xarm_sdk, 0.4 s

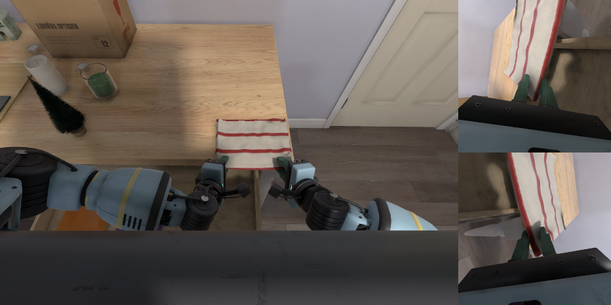R 471 -149 770, 82 25 -51, 52 0 85, 22. L 474 13 770, 83 -25 -50, -51 0 -86, 23. Base. Head 0 58. Camera 164 0 1335, 53 0 -85, 0 -100 0
right.set_servo_cartesian([471.1, -148.5, 770.5, 120.8, -7.7, 102.3])
right.set_gripper_position(169)
left.set_servo_cartesian([473.8, 12.7, 770.1, -120.1, -7.5, -102.2])
left.set_gripper_position(175)
base.move(0.0, 0.0, 0.0)
head.move(0.0, 58.3)

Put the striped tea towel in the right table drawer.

right.set_servo_cartesian([468.0, -148.3, 775.3, 121.6, -7.5, 102.2])
right.set_gripper_position(67)
left.set_servo_cartesian([470.8, 12.9, 774.1, -120.9, -7.9, -102.0])
left.set_gripper_position(68)
